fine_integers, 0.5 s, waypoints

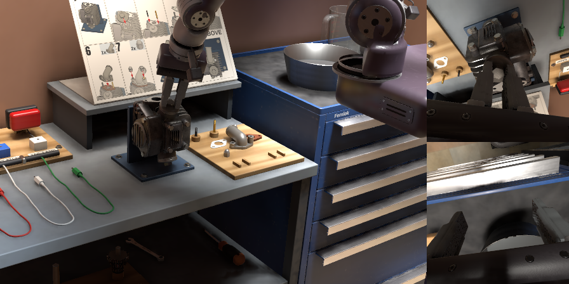R 313 -155 223, 0 0 -100, 0 100 0, 94. L 387 412 181, 33 -1 -94, 47 87 16, 18. Base. Camera -792 1210 703, 72 -56 -40, -59 -80 6
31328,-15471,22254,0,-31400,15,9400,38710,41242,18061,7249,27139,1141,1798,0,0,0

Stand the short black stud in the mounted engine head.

31404,-15475,22230,0,-31403,4,9400,38666,41227,18443,7248,27141,1129,2799,-20,-10,0
